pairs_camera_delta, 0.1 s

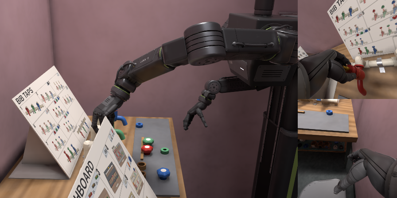R 216 128 1452, 6 97 -23, -89 16 43, 81, tips 13 -10 103, 18 89 104, 3 90 105, -11 90 102, -24 88 86. L -145 100 1010, -2 95 33, 83 -17 53, 22, tips 17 -20 105, 20 -56 106, 4 -55 105, -8 -35 48, -18 -35 44. Camera 570, 3 -94 -33

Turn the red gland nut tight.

R: position x=+0 y=+0 z=-1 rotation rx=+0.1 ry=+0.0 rz=+0.0 | L: position x=+0 y=+0 z=-1 rotation rx=-0.3 ry=+18.2 rz=+6.9 grip=-17 thumb thumb_x=+3 thumb_y=-26 thumb_z=-9 index index_x=-2 index_y=+12 index_z=-4 middle middle_x=+0 middle_y=+10 middle_z=-4 ring ring_x=+0 ring_y=-1 ring_z=-1 little little_x=+0 little_y=+0 little_z=+0
